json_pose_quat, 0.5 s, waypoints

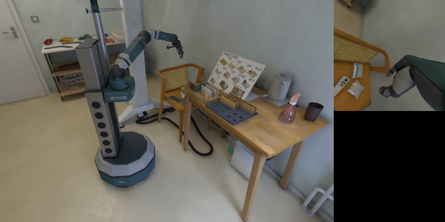R 580 557 907, 32 -9 -94, 34 94 2, 22, tips 15 19 124, 16 68 126, 6 44 74. Base. Camera 365 -1250 1475, 2 83 -56, 100 -4 -2
{"arm": {"position": [0.580, 0.557, 0.907], "rotation": [0.167, 0.169, 0.971, -0.019], "gripper": 0.022, "thumb": [0.015, 0.019, 0.124], "index": [0.016, 0.068, 0.126], "middle": [0.006, 0.044, 0.074]}, "base": [0.000, 0.000, 0.000]}

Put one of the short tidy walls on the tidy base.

{"arm": {"position": [0.669, 0.467, 0.930], "rotation": [0.183, 0.229, 0.955, -0.033], "gripper": 0.007, "thumb": [0.015, 0.030, 0.124], "index": [0.016, 0.059, 0.125]}}
